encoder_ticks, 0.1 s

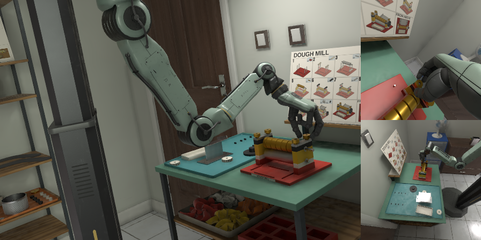R joints -20 19 99 -33 -97 51, 644 98 909, 0 -1 -100, 75 -66 0, 28, tips 18 33 148, 31 80 150, 7 80 149, -13 50 70. Torso joints 665. Base. Camera -1 -1158 1300, 16 97 -20, 97 -19 -16
1821,2267,3177,1678,940,2626,28,18,33,148,31,80,150,7,80,149,-13,50,70,665,0,0,2048

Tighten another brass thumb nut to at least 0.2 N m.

1823,2264,3182,1685,946,2613,31,19,30,148,31,81,150,8,81,149,-13,48,78,665,0,0,2048
